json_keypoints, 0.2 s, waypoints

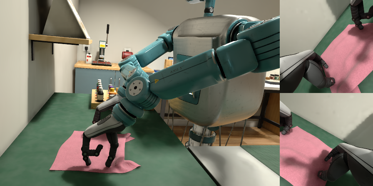R 497 76 820, 5 19 -98, 93 -37 -2, 23, tips 15 21 124, 15 73 125, 7 43 75. L 558 259 818, 1 7 -100, -93 37 1, 22, tips 15 -21 124, 15 -73 125, 6 -43 74. Base. Camera 670 761 1131, -38 -90 -22, -92 37 9
{"right": {"points": [490.8, 52.3, 937.6, 477.3, 83.4, 820.5, 517.0, 67.7, 819.5], "thumb": [14.9, 20.5, 124.3], "index": [15.2, 73.2, 125.4], "middle": [6.7, 43.2, 74.5]}, "left": {"points": [556.8, 250.9, 938.1, 538.4, 266.5, 818.6, 577.8, 251.0, 818.0], "thumb": [15.1, -20.7, 124.3], "index": [15.4, -72.6, 125.2], "middle": [6.3, -43.4, 74.0]}, "base": [0.0, 0.0, 0.000]}

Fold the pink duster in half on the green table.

{"right": {"points": [491.6, 52.5, 933.5, 478.2, 83.7, 816.4, 518.2, 67.9, 815.6], "thumb": [14.9, 20.3, 124.3], "index": [15.3, 72.8, 125.4], "middle": [6.6, 43.2, 74.6]}, "left": {"points": [557.0, 250.5, 934.1, 538.8, 266.2, 814.6, 578.2, 250.7, 814.1], "thumb": [15.3, -21.1, 124.3], "index": [15.4, -72.7, 125.2], "middle": [6.5, -43.6, 73.3]}, "base": [-0.1, -0.1, 0.000]}
